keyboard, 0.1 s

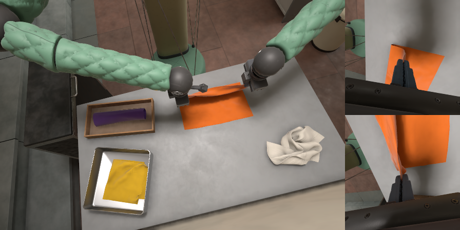R -39 724 349, -3 98 19, 19 20 -96, 3. L 240 724 401, -4 98 19, 19 20 -96, 2. Base. Camera 830, -9 93 35, 99 10 0

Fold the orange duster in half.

R> d2 f7 s12 i3 x3 L> d3 f7 s13 i3 j1 x2
